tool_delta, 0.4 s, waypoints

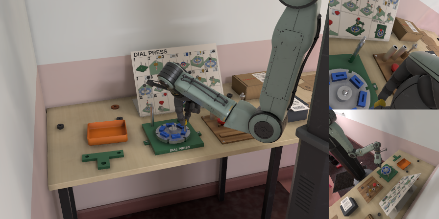R 70 688 1209, 0 100 0, 59 0 81, 3, tips 20 40 148, 22 69 150, 8 54 75, -14 52 68. Base. Camera 1588, -1 47 88, 100 1 0

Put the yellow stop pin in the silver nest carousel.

R499500523503500500497t503514496i502486495m500500500r500500500 B500500500
